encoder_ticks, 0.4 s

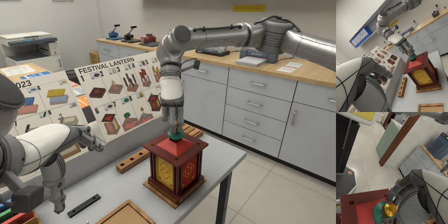R joints 95 37 -76 86 134 -76 -71, 586 23 242, 0 1 -100, -69 72 0, 34, tips 14 26 134, 26 76 135, 7 76 135, -11 43 71. L joints 44 106 -38 119 146 -41 -48, 523 352 303, 17 -29 -94, -48 81 -34, 104, tips 9 10 133, 25 -112 135, 6 -113 135, -11 -113 131. Torso joints 702. Base. Camera 187 463 584, 63 -64 -45, -72 -69 -2
3124,2473,1186,3021,3578,1188,1239,34,14,26,134,26,76,135,7,76,135,-11,43,71,2552,3258,1618,3407,3707,1585,1501,104,9,10,133,25,-112,135,6,-113,135,-11,-113,131,702,0,0,2048

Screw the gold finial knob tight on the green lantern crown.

3131,2349,1219,2864,3566,906,925,35,15,26,134,26,76,135,7,76,135,-11,44,70,2552,3257,1617,3409,3706,1588,1503,104,9,10,133,25,-112,135,6,-113,135,-11,-113,131,703,0,0,2048
